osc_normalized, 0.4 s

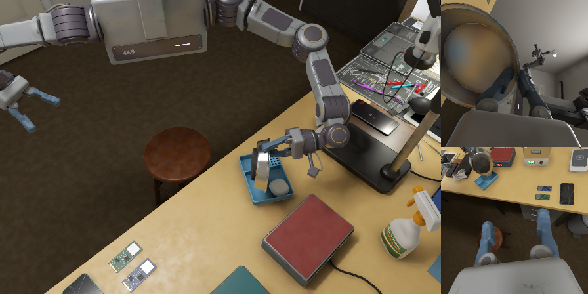R 326 -291 1071, 47 67 -58, 83 -57 1, 72. L 461 226 950, -5 -99 -12, -9 -12 99, 2. Base. Camera 940 -4 1662, -58 13 -80, 22 98 0

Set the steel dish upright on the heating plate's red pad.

[0.000, 0.000, 0.000, 0.000, 0.000, 0.000, -1.00, 0.070, -0.031, 0.070, 0.406, -0.146, -0.110, 1.00, 0.000, 0.000, 0.000]
